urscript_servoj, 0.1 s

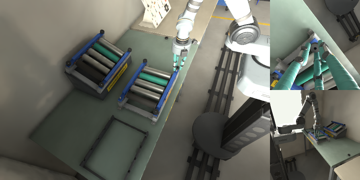R joints 0 -10 28 139 -5 16 -85, 466 42 108, 0 0 -100, -100 -3 0, 27. Torso joints 865. Base. Camera 333 737 799, 34 -49 -80, -88 -46 -10
servoj([0.0042, -0.1811, 0.4803, 2.4211, -0.0897, 0.2807, -1.4783])
rq_move(201)
set_torso([0.865])
set_base([0.000, 0.000, 0.0000])

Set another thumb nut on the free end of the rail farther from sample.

servoj([0.0018, -0.1785, 0.4953, 2.4225, -0.0945, 0.2622, -1.4639])
rq_move(217)
